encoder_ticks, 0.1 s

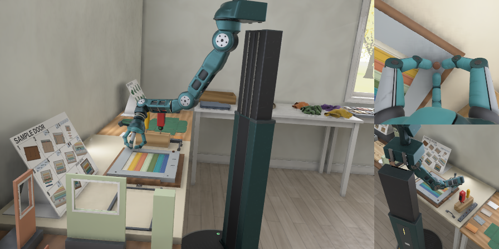R joints 40 23 61 49 -94 64, 475 -188 834, 22 8 -97, -33 -93 -15, 25, tips 0 -20 136, 18 10 137, -18 11 135. Torso joints 778. Base. Camera 731 1417 1379, -32 -92 -24, -95 31 7
2509,2308,2740,2603,979,2782,25,0,-20,136,18,10,137,-18,11,135,778,0,0,2048

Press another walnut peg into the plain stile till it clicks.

2510,2306,2740,2605,979,2780,27,0,-20,136,17,10,137,-23,13,138,778,0,0,2048
